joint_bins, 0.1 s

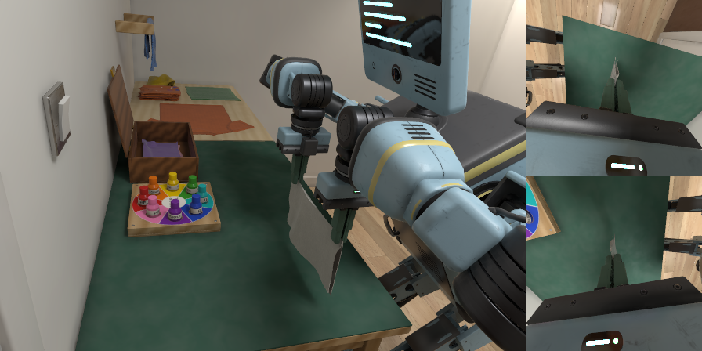R joints 145 27 -84 118 -66 94 -2, 377 -67 177, 0 0 -100, -100 -9 0, 2. L joints 145 43 -82 129 -64 97 3, 359 157 176, -1 0 -100, 100 8 -1, 2. Torso joints 301. Base. Camera 639 653 551, -22 -87 -44, -98 19 11

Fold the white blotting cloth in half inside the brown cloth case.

128 128 128 128 128 128 128 7 128 128 128 128 128 128 128 8 128 129 122 128
